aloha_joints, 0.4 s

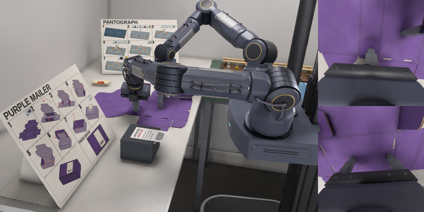R joints 37 58 50 106 -76 63 59, 454 -198 15, 1 0 -100, -7 -100 0, 96. L joints 6 83 57 68 -72 64 -38, 553 -87 22, 1 -31 -95, -100 8 -3, 0. Torso joints 456. Base. Camera 332 1276 677, 8 -90 -42, -99 -11 4
[0.097, 1.454, 0.990, 1.194, -1.248, 1.115, -0.667, 0.00, 0.639, 1.004, 0.868, 1.848, -1.334, 1.101, 1.021, 0.87, 0.456, 0.000, 0.000, 0.000]

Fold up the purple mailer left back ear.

[0.068, 1.403, 0.964, 1.228, -1.241, 1.155, -0.611, 0.00, 0.641, 1.023, 0.852, 1.846, -1.351, 1.086, 1.026, 0.87, 0.455, 0.000, 0.000, 0.000]
